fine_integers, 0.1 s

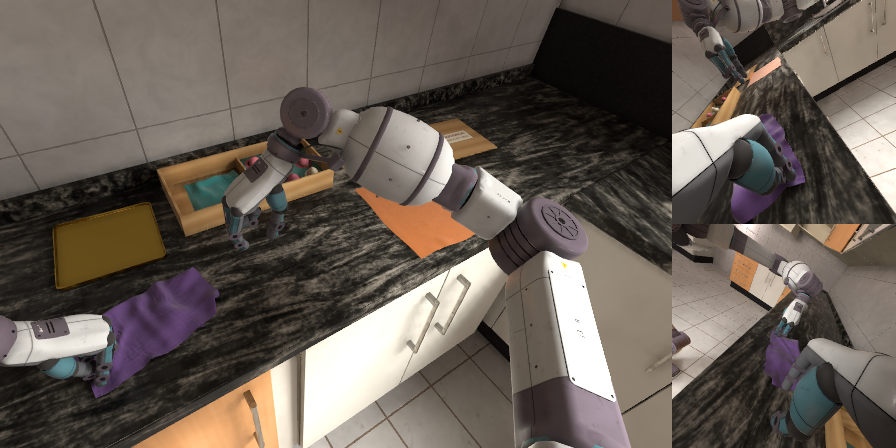R 724 -145 130, -1 1 -100, -7 100 1, 22, tips 21 29 153, 22 87 155, 9 54 93. L 638 168 18, 1 0 -100, -24 97 0, 0, tips 17 -62 149, 32 -54 152, 8 -56 79. Base. Camera 226 -8 662, 61 -38 -70, -47 -88 7
72355,-14512,13011,1085,-31337,-96,2165,2100,2851,15317,2228,8719,15450,886,5391,9299,63765,16758,1775,-3819,31045,2,0,1653,-6225,14902,3190,-5364,15177,837,-5620,7923,0,0,0

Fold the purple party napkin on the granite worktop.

72381,-14514,12998,1085,-31335,-86,2194,2122,2838,15322,2226,8750,15483,883,5402,9321,63687,17045,1675,-3810,31062,27,0,2256,-6891,14667,2872,-4481,14742,842,-5580,7850,0,-2,3
